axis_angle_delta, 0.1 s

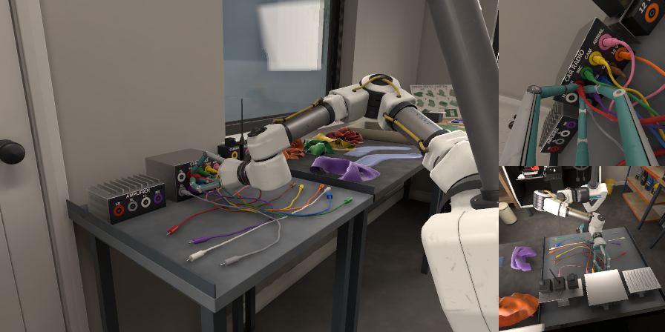R 833 -79 70, 97 0 -24, -24 0 -97, 5, tips 0 -14 197, 4 5 199, -4 4 199. Base. Camera 88 522 357, 64 -72 -26, -75 -66 0

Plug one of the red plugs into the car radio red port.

position: -0.2 -0.2 0.3; rotation: 0.08 0.98 0.17 3.0; gripper: 1.6; thumb: 0.0 -0.3 0.3; index: 1.1 0.3 0.1; middle: -1.1 0.4 0.1
base: 0.0 0.0 0.0
